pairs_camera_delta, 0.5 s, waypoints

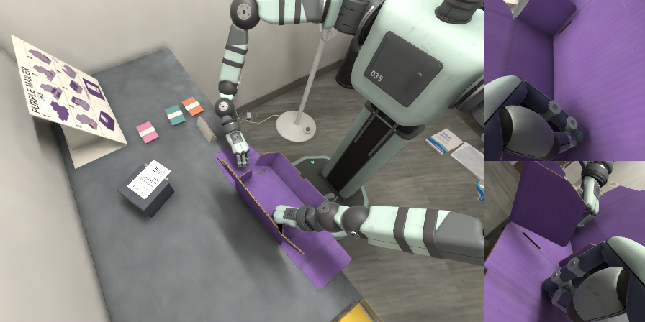R 10 6 827, 13 79 61, 36 53 -77, 0, tips 11 38 101, 20 41 105, 3 43 106, -10 42 102. L 122 187 717, -4 57 82, 91 36 -21, 0, tips 7 -35 103, 16 -30 100, 2 -44 106, -10 -40 102. Base. Camera 1510, 0 -50 -86

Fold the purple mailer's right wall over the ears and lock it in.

R: position x=+12 y=-10 z=+15 rotation rx=+1.0 ry=+2.4 rz=+2.7 grip=+1 thumb thumb_x=-1 thumb_y=+0 thumb_z=+0 index index_x=-1 index_y=-1 index_z=+0 middle middle_x=+1 middle_y=-4 middle_z=-1 ring ring_x=+0 ring_y=+0 ring_z=+0 | L: position x=-2 y=+0 z=+0 rotation rx=+0.0 ry=+0.9 rz=+1.3 thumb thumb_x=+1 thumb_y=-12 thumb_z=-5 index index_x=+0 index_y=-1 index_z=+1 middle middle_x=+2 middle_y=+16 middle_z=-9 ring ring_x=+0 ring_y=+2 ring_z=-1 | base forward=+0 left=+0 turn_left=+0.0
